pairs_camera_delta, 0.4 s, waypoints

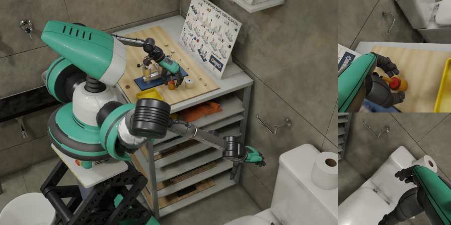R 272 204 1428, 3 74 67, 78 -44 45, 96, tips 15 -12 123, 21 106 124, 4 106 125, -13 107 122, -28 104 102. L 13 -141 1908, 4 75 66, -96 -15 23, 38, tips 15 -20 125, 23 -73 125, 6 -73 125, -10 -40 66, -22 -39 59. Base. Camera 2045, -4 -75 -67

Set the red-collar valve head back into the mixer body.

R: position x=+0 y=-1 z=+0 | L: position x=+1 y=-1 z=-1 rotation rx=+0.0 ry=-0.3 rz=-0.4 grip=-9 thumb thumb_x=+0 thumb_y=-5 thumb_z=+0 index index_x=+0 index_y=+5 index_z=+0 middle middle_x=+0 middle_y=+5 middle_z=+0 ring ring_x=+0 ring_y=+0 ring_z=-1 little little_x=+0 little_y=+0 little_z=+0 | base forward=+0 left=+0 turn_left=+0.0
